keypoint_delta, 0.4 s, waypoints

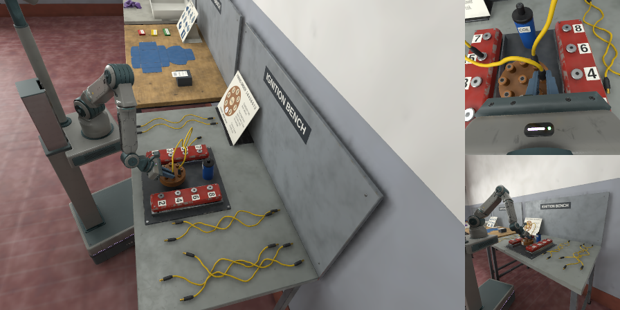R -210 1086 923, 73 65 20, 27 0 -96, 13. Base. Camera 1210, 6 71 71, 100 -9 0

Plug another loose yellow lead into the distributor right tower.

R500499500496500512502500490 B500500500
